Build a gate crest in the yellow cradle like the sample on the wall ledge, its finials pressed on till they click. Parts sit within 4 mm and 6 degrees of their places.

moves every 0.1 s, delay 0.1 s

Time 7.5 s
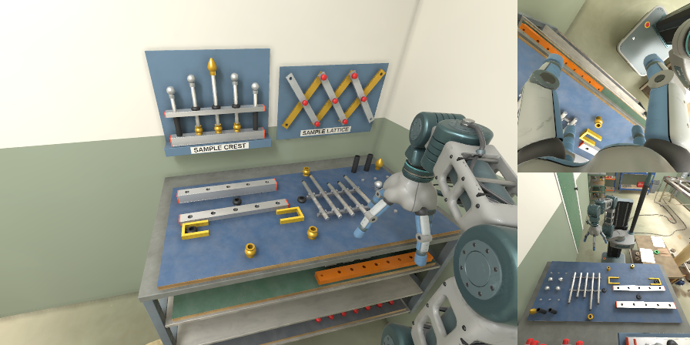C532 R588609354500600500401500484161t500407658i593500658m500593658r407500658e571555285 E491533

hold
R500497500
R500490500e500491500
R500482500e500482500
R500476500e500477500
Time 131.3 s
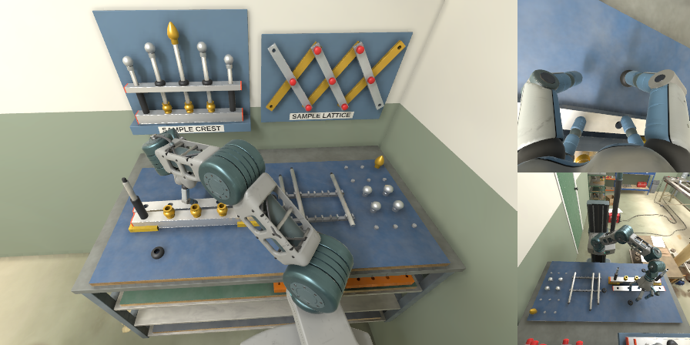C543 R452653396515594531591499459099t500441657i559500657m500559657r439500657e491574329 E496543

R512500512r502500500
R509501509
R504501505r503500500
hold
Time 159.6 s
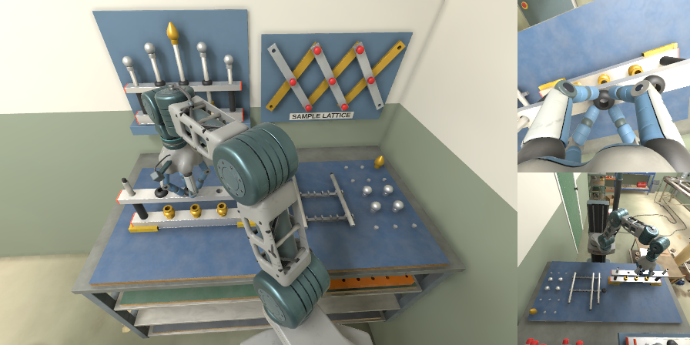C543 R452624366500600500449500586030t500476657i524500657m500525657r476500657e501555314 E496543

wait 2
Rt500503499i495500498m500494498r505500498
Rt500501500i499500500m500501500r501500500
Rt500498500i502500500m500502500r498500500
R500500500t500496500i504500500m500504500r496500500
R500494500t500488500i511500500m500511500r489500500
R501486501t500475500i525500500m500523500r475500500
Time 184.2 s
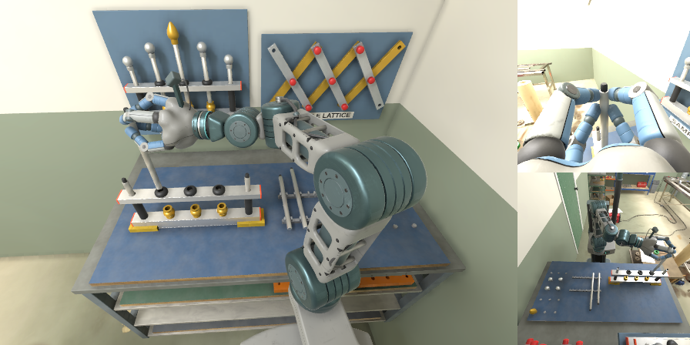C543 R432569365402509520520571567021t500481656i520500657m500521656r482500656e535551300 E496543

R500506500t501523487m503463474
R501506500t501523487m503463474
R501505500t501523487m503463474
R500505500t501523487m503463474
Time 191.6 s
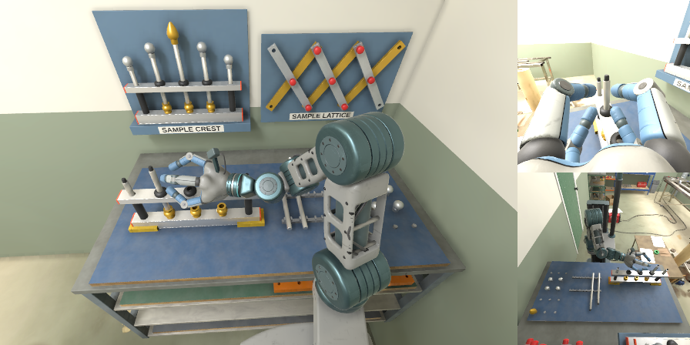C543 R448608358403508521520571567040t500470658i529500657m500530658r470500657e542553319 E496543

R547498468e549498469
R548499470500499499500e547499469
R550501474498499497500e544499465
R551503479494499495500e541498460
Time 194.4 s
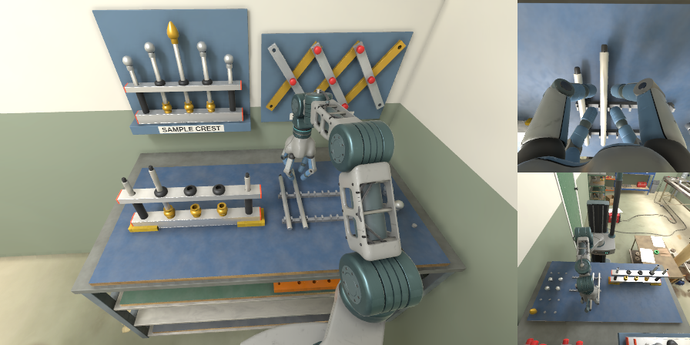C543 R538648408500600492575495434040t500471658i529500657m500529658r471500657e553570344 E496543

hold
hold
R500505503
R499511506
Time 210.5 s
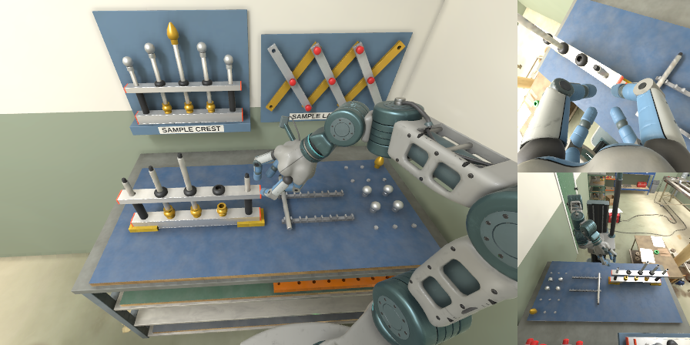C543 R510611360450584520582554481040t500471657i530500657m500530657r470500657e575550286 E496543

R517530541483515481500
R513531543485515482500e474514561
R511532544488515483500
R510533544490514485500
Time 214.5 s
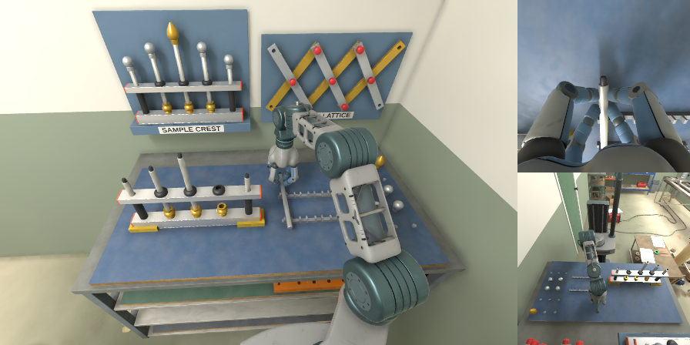C543 R524654407500600493575495434021t500480655i519500656m500520657r480500656e547574345 E496543

R500477499
R500477497
R499475491501498502500
R499471484503495504500
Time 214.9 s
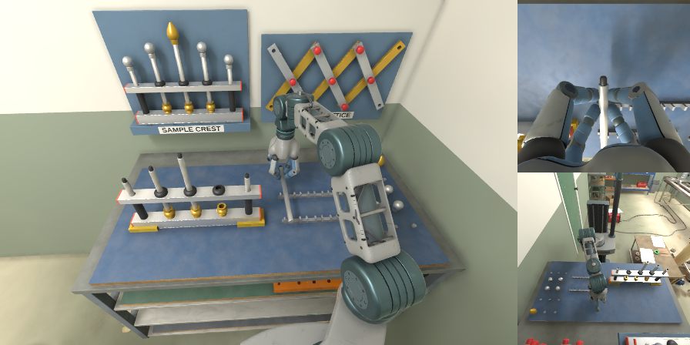C543 R524644405499600494575497434021t500480655i519500656m500520657r480500656e548570341 E496543

R498467475506493507500e521478467
R495465470508491509500
R494467468509489511500
R493470470509487511500
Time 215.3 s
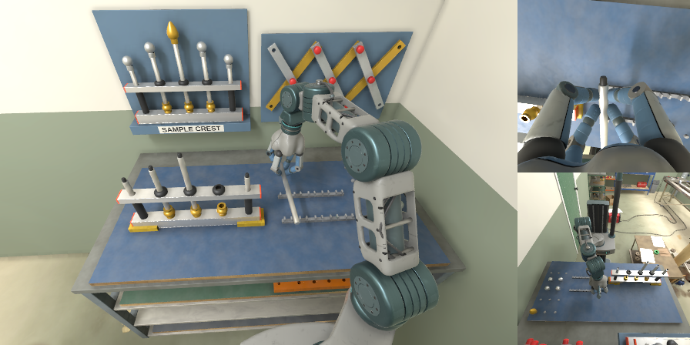C543 R522632396490599504582510443021t500480655i519500656m500520657r480500656e555562330 E496543

R492474472509487510500
R491476473509487510500
R491477475509487510500
R491478477509487510500
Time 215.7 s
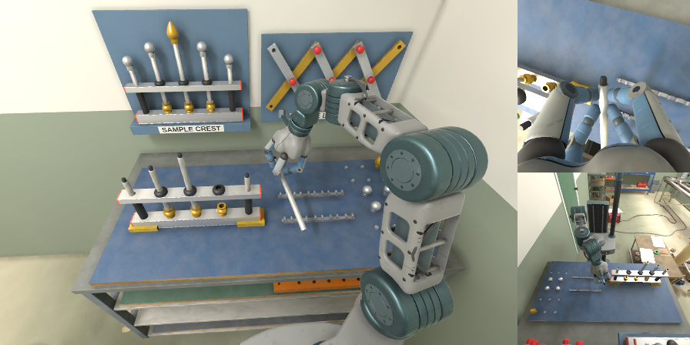C543 R519621385474595515588530462021t500480655i519500656m500520657r480500656e564555313 E496543

R490480479509487510500
R489480480509486510500
R489480481509486510500
R489481481509487509500i464501475m500463473
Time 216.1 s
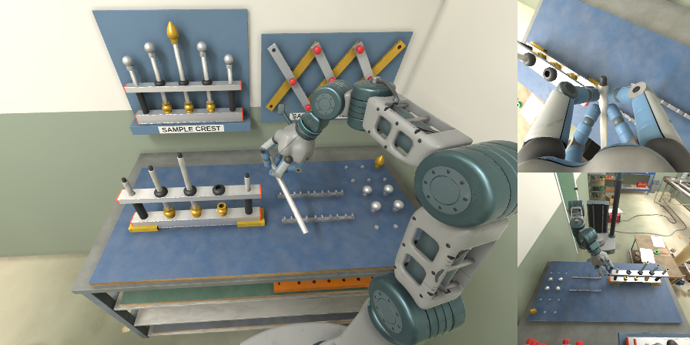C543 R514612376458588522588546485021t500480655i519500656m500520657r480500656e570552300 E496543

R488481483509487509500
R488481484509487510500
R487481486509487510500
R487480487509487510500
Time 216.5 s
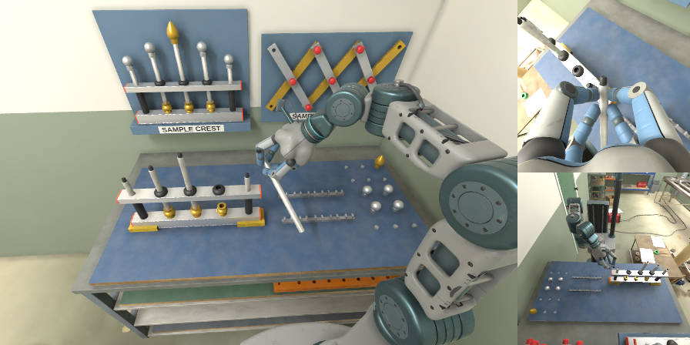C543 R508603369442578524581558508021t500480655i519500656m500520657r480500656e574551292 E496543

R485480487509487511500
R485480489509488511500
R485479490509488511500
R484479492509488512500
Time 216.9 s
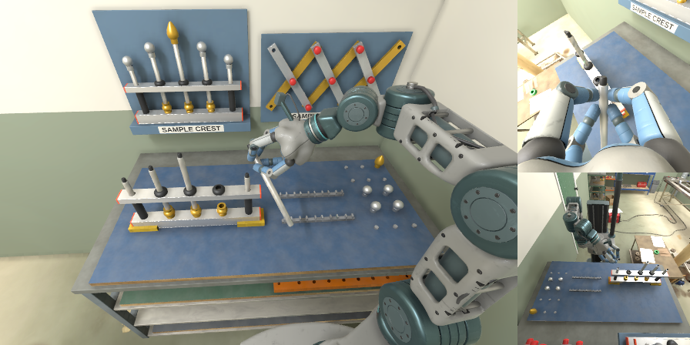C543 R502594364427565522568567531021t500480655i519500656m500520657r480500656e575551289 E496543

R483478494509489512500
R482477496509489513500
R481475497509490513500
R480475499508491514500
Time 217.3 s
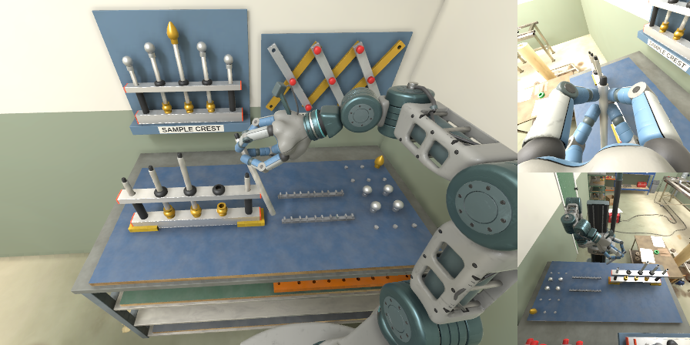C543 R494584361414547516549572550021t500480655i519500656m500520657r480500656e576551292 E496543

R479473501508491515500
R478472504508492515500
R478472507507493514500
R478473509506494514500
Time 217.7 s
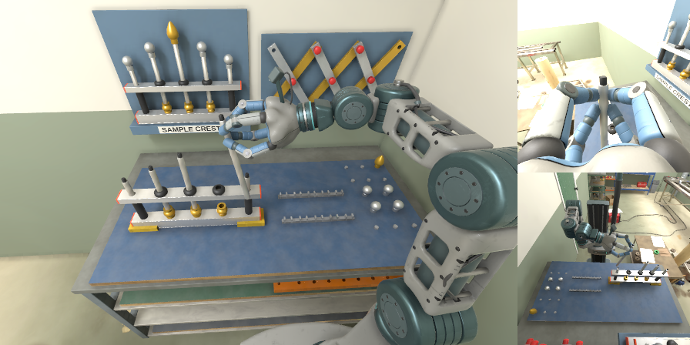C543 R485572362404527510527573563021t500480655i519500656m500520656r480500656e574552298 E496543

R481477510505496512500
R483484510504498509500i464501475r534501476e495506518
R488494509503499507500i464501475r534501476
R493504507502499505500i464501475m499462472r534501476
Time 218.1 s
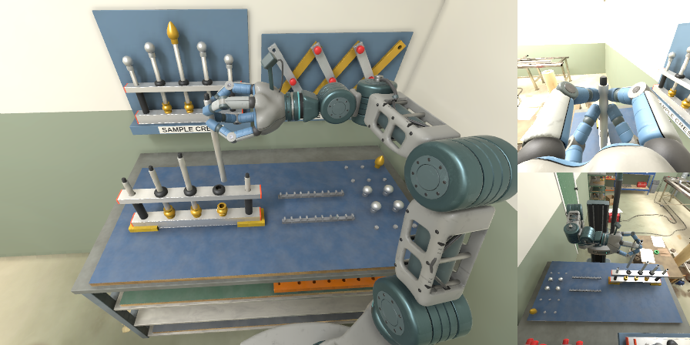C543 R477563366401512506512571569021t500480655i519500656m500520656r480500656e571554307 E496543

R497511504i464501475r534501476
R498513501500500502500i464501475m499462472r534501476
R500508499i464501475m499462472r534501476
R501503500i464501475m499462472r534501476
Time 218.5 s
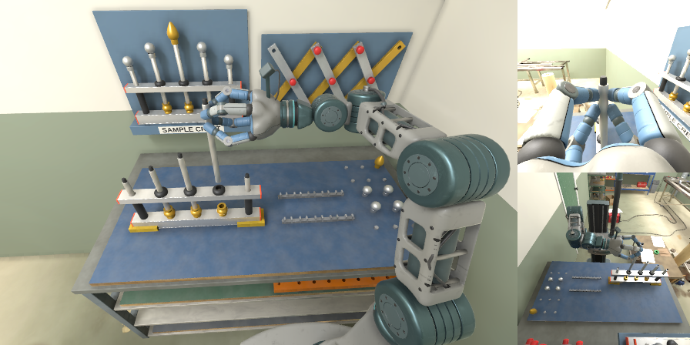C543 R475568367400507505509571570021t500480655i519500656m500520656r480500656e570556311 E496543

Ri464501475m499462472r534501476
Ri464501475m499462472r534501476
R500500500i464502475m499462472r534502476
R499504500i464502475m499462472r534502476
R498507499i464502475m499462472r534502476
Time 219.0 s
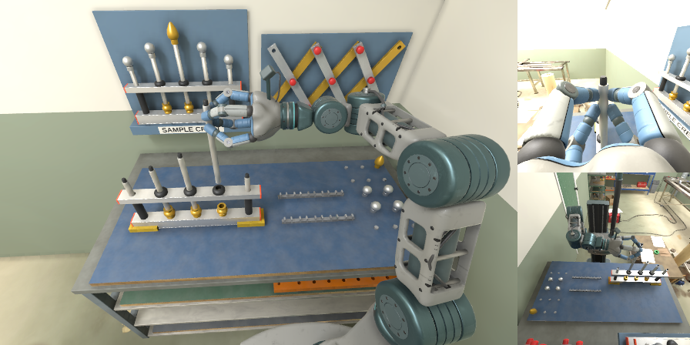C543 R475568367400507505509571570021t500480655i519500656m500520656r480500656e570556311 E496543

R499508499i464502475m499462472r534502476
R499508499i464502475m499462472r534502476
R499507499i464502475m499462472r534502476
R499506500i464502475m499462472r534502476
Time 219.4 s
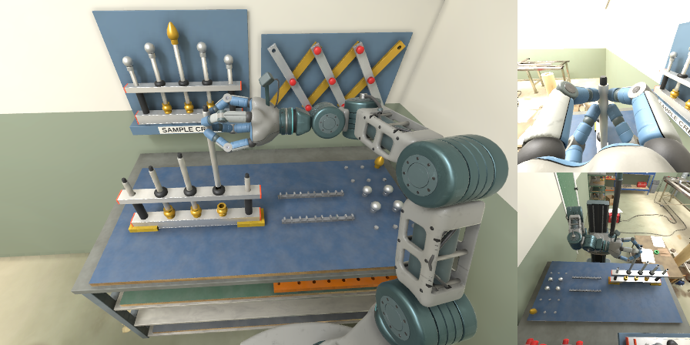C543 R475572367400507505509571570021t500480655i519500656m500520656r480500656e570556311 E496543

R500506500i464502475m499462472r534502476
R501506500i464502475m499462472r534502476
R501505500i464502475m499462472r534502476
R500505500i464502475m499462472r534502476
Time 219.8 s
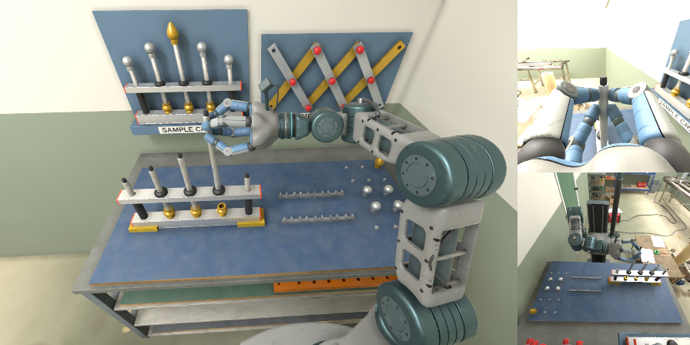C543 R475574367400507505509571570021t500480655i519500656m500520656r480500656e570557311 E496543

R500506500i464502475m499462472r534502476
R501507500i464502475m499462472r534502476
R501506500i464502475m499462472r534502476
R500506500i464502476m499462472r534502477
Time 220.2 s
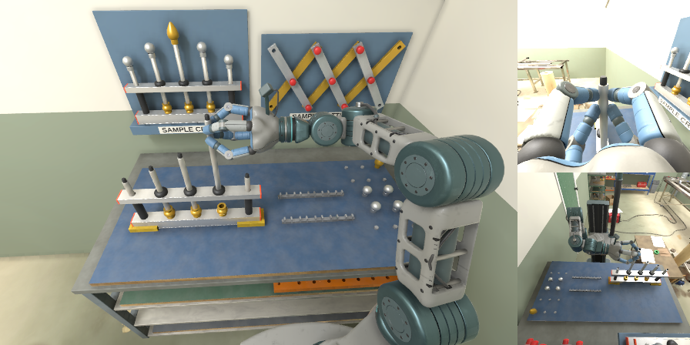C543 R475577367400507505509571570021t500480655i519500656m500520656r480500656e570557312 E496543

R500506500i464502476m499462472r534502477
R500505500i464502476m499462472r534502477
Ri464502475m499462472r534502476
Ri464502475m499462472r534502477
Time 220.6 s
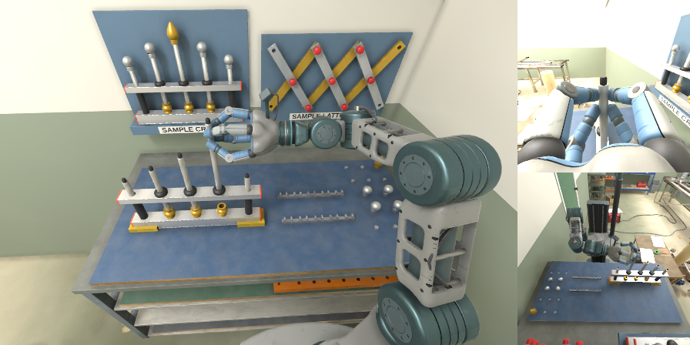C543 R475579367400507505509571570021t500480655i519500656m500520656r480500656e570558313 E496543

R500500500i464502475m499462472r534502477
Ri464502475m499462472r534502477
R500501500i464502475m499462471r534502476
R500505500i464502475m499462471r534502476
R499510500500500499500i464502475m499462472r534502477
R499513500i464502475m499462472r534502477
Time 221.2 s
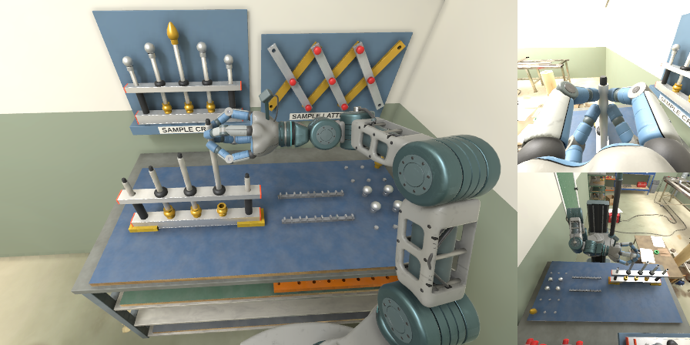C543 R475580367400507505509571570021t500480655i519500656m500519656r480500656e570558313 E496543

R499515500i464502475m499462472r534502477
R501518500i464502475m499462472r534502477
R502518500501500501500t500522488i464502475m499462472r534502477
R501517499i464502475m499462472r534502477
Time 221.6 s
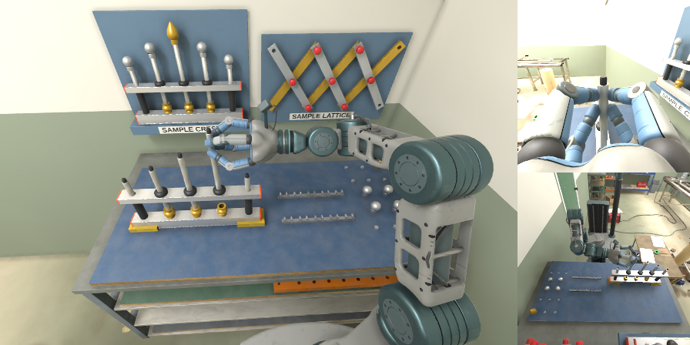C543 R475588367400508505509570570021t500480655i519500656m500519656r480500656e569560315 E496543

R500514499i464502475m499462471r534502476
R500512499i464502475m499462471r534502476
R500509500i465502475m499462471r534502476
R500507500i465502475m499462471r534502476
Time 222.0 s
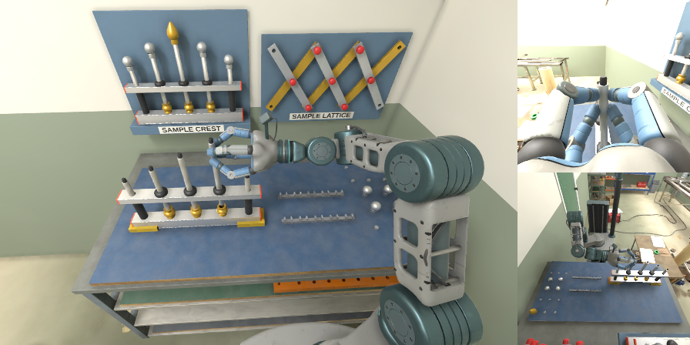C543 R475593367400507505509570571021t500480655i519500656m500519656r480500656e569561317 E496543

R499507500i465502475m499462471r534502476
R500507500i465502475m499462471r534502476
R500508501i464502475m498462472r534502477
R500508501499500499500i464502475m498462472r533502477
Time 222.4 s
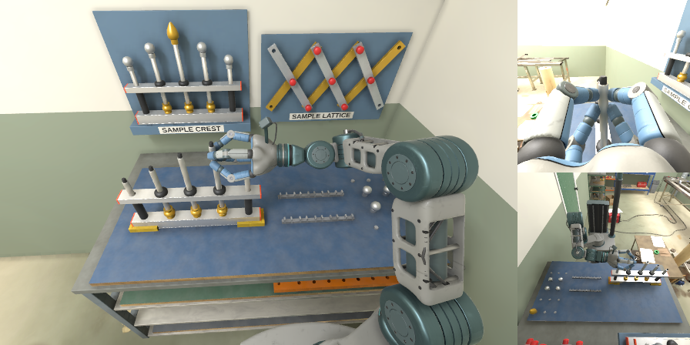C543 R475595367400506505508570571021t500480656i519500656m500519656r480500656e569562318 E496543

Ri464502475m498462472r533502477
Ri465502475m498462472r533502477
R500508502i465502475m498462472r533502478
R500507502i465502475m498462472r533502478
R500503502i465502475m498462472r533502478
R500497501i465502475m498462472r533502478
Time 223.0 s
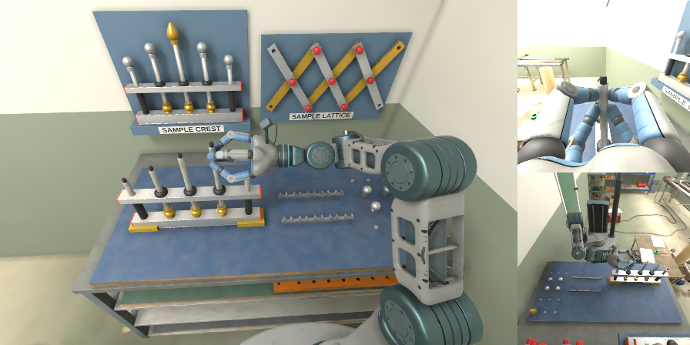C543 R475595367400506505508570571021t500480656i519500656m500519656r480500656e569562319 E496543

R500490501i465502475m498462472r533502478
R500483500i465502476m498462472r533502478
R501486500i465502476m498462472r533502478
R501494500i465502476m498462472r533502478
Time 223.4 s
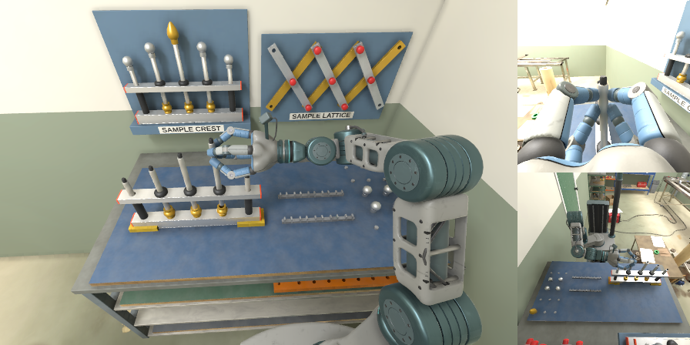C543 R475591367400507505509570571021t500480656i519500656m500519656r480500656e569560317 E496543

R500501500i465502476m498462472r533502478
R500505500i465502476m498462472r533502478
R500508500i465502476m498462472r533502478
R500507500i465502476m498462472r533502478
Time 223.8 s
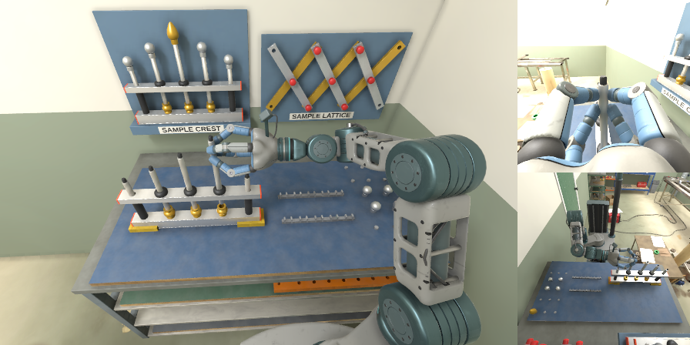C543 R475591367400507505509570571021t500480656i519500656m500519656r480500656e569560316 E496543

R500504500i465502476m498462472r533502478
Ri465502476m498462472r533502478
R500500500i465502476m498462472r533502478
Ri465502476m498462472r533502478
R500500500i465502476m498462472r533502478
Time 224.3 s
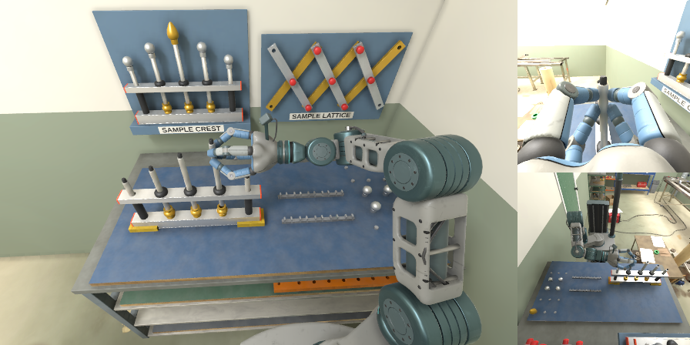C543 R475593367400507505509570571021t500480656i519500656m500519656r480500656e569561317 E496543

R501502500500500501500i465502476m498462472r533502478
R501504500500500502500i465502476m498462472r533502478
R501506501500500502500i465502476m498462472r533502478
R500507501i465502476m498462472r533502478
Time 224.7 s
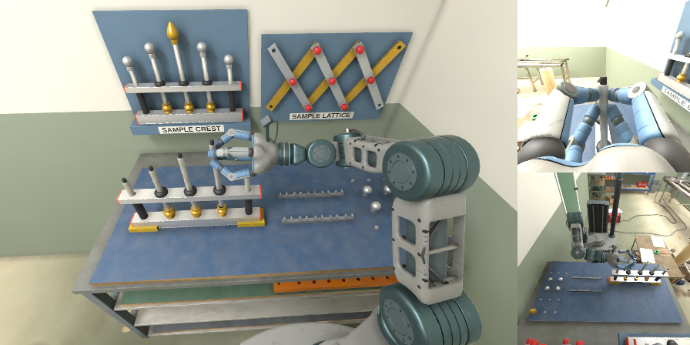C543 R475594367400505505507570571021t500480656i519500656m500519656r480500656e569561318 E496543

R499507500i465502476m498462472r533502478
R499507499i465502476m498462472r533502478
Ri465502476m498462472r533502478
Ri465502476m498462472r533502478
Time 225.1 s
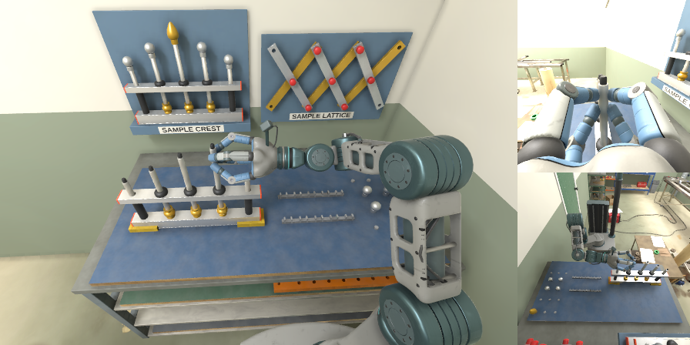C543 R475597367400505505507570571021t500480656i519500656m500519656r480500656e569563320 E496543

Ri465502476m498462472r533502478
Ri465502475m498462471r533502478
R500501500i465502475m498462471r533502478
R500506501500500499500i465502475m498462471r533502478e501506501
R500512501499500498500i465502476m498462472r533502478
R500513500i465502476m498462472r533502478
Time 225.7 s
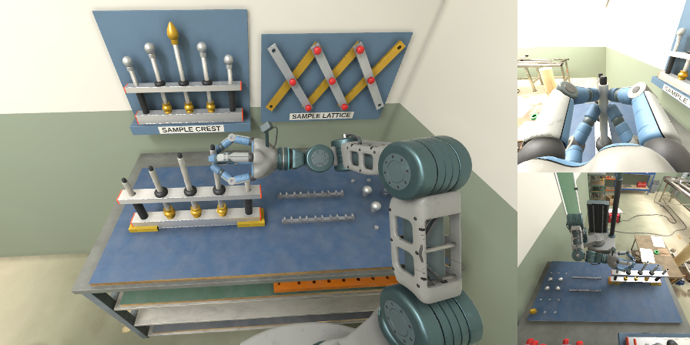C543 R475598367400506505507570571021t500480656i519500656m500519656r480500656e569564320 E496543

R499512500i465502475m498462471r533502478
R500509500i465502475m498462471r533502478
R500506500i465502475m498462471r533502478
R500505500i465502475m498462471r533502478
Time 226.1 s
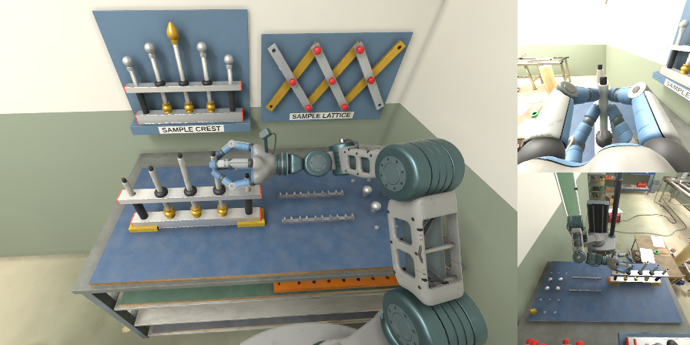C543 R475603367400507505508571570021t500480656i519500656m500519656r480500656e568566322 E496543

R500506500i465502476m498462471r533502478
R500506500i465502476m498462471r533502478
R500505500i465502475m498462471r533503478
R500503500i465502475m498462471r533503478
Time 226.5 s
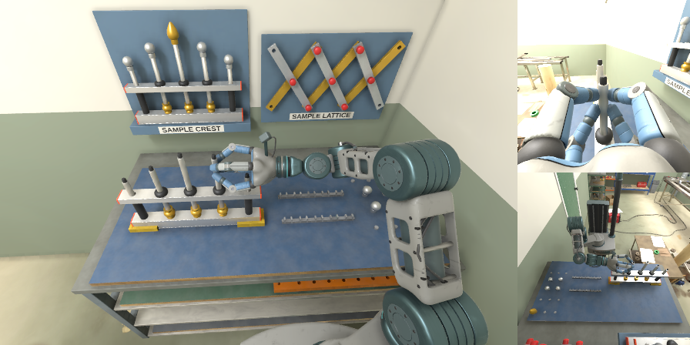C543 R475606367400507505508571570021t500480656i519500656m500519656r480500656e568567323 E496543

Ri465502476m498462471r533503478
Ri465502476m498462471r533503478
Ri465502476m498462471r533503478
R500501500i465502476m498462471r533503478
R500506500i465502476m498462471r533503478
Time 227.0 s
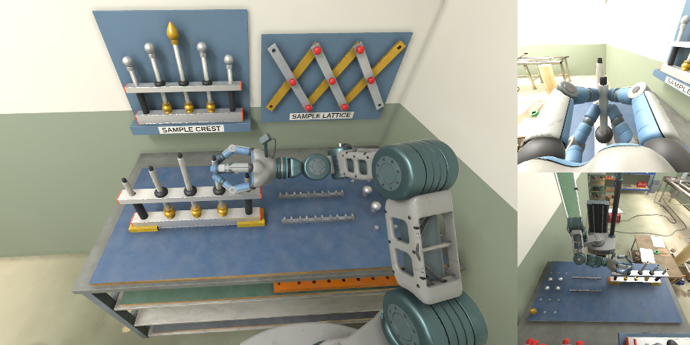C543 R475607367400507505508571570021t500480656i519500656m500519656r480500656e568567323 E496543

R500512500i465502476m498462471r533503478
R500514500i465502476m498462471r533503478
R500513500i465502476m498462471r533503478
R500509499i465503476m498462471r533503478
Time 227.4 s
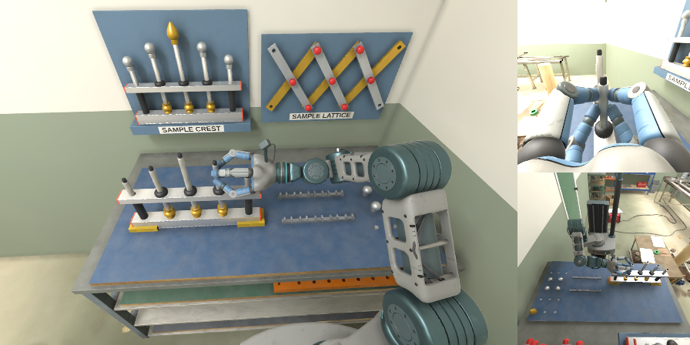C543 R475611367400507505508571570021t500480656i519500656m500519656r480500656e568569325 E496543

R500506500i465503476m498462471r533503478
R500503500i465503476m498462471r533503478
Ri465503476m498462471r533503478
Ri465503476m498462471r533503478
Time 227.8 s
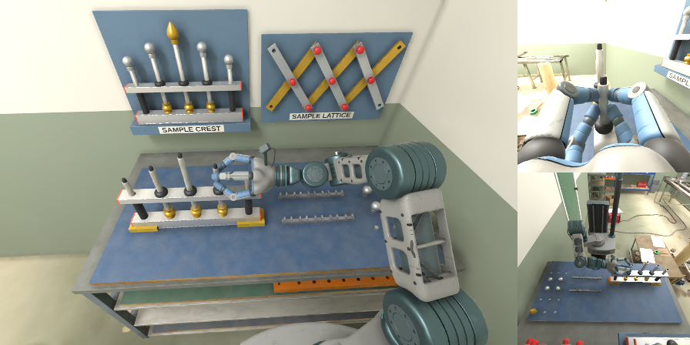C543 R475614367400507505508571570021t500480656i519500656m500519656r480500656e567570327 E496543

Ri465503476m498462471r533503478
Rt500517491i473502483m498470480r526502485
R500501500t500506498i490501496m499489495r509501496
Rt500499500i501500500m500501500r499500500
Rt500497500i503500500m500503500r497500500
Rt500495500i505500500m500505500r495500500
R500499500t500490500i511500500m500511500r490500500
R501498500t500488501i513500500m500512500r489500501
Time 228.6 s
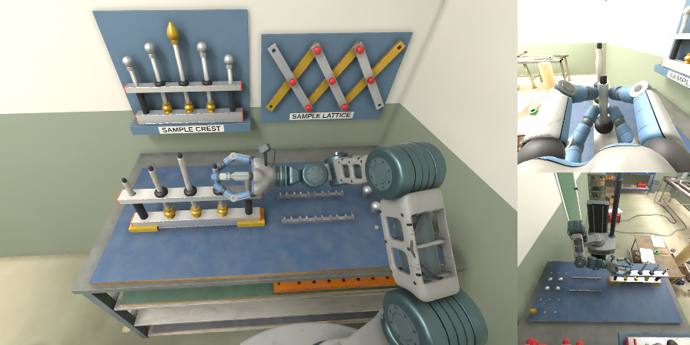C543 R475614367400507505508571570030t500475656i524500657m500524657r476500656e567570327 E496543

R507498500t500493501i509500500m500508500r492500501
R514498499t500498501i503500500r497500501
R521497499m500500501
R526496499498501498500
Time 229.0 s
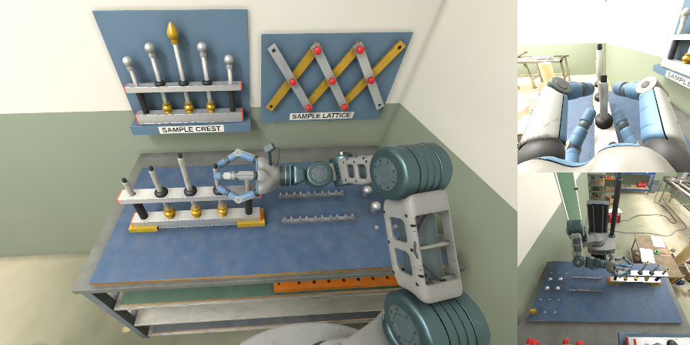C543 R479613367400507505508571570048t500467657i533500657m500533657r467500657e569570326 E496543

R533495498494504494500
R539494497490508491500
R546494497486511487500
R550496498483513484500
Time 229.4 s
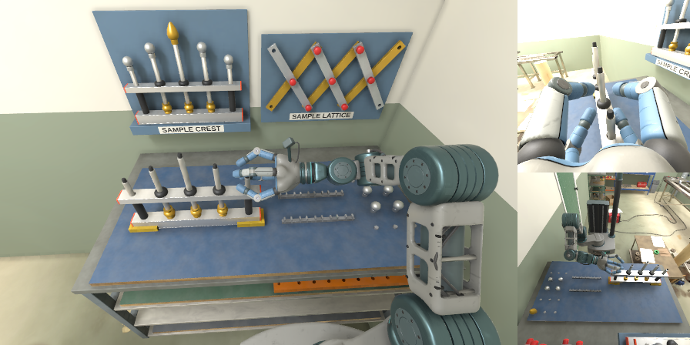C543 R493611366402517512521576561047t500467657i533500657m500533658r467500658e577564317 E496543

R551497498481514482500
R549498498481515481500
R548501500481516481500
R547503500481516481500
